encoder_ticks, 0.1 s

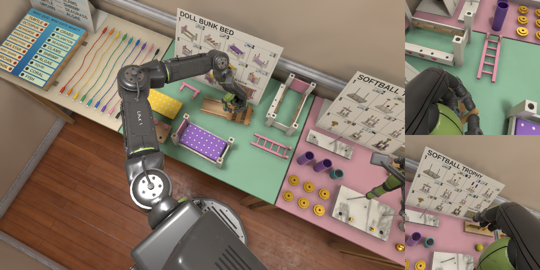R joints 113 38 -76 105 -99 97 -115, 478 -129 1206, 0 0 -100, 100 0 0, 96, tips 15 -12 123, 21 106 124, 4 106 125, -13 107 122, -28 104 102. L joints 81 66 -98 82 125 -65 -18, 435 310 893, -53 -29 -80, -77 57 30, 0, tips 18 -36 106, 19 -56 108, 6 -44 65, -10 -41 58, -22 -41 52. Torso joints 425. Base. Camera 94 87 1829, 20 24 -95, 75 -66 -1
3334,2482,1178,3242,917,3156,739,96,15,-12,123,21,106,124,4,106,125,-13,107,122,-28,104,102,2967,2795,937,2981,3473,1313,1846,0,18,-36,106,19,-56,108,6,-44,65,-10,-41,58,-22,-41,52,425,0,0,2048

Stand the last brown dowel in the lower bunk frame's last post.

3335,2482,1178,3243,918,3157,739,96,15,-12,123,21,106,124,4,106,125,-13,107,122,-28,104,102,2930,2738,974,2871,3607,1188,1773,1,18,-39,105,20,-52,106,6,-44,65,-11,-41,58,-21,-41,52,425,0,0,2048
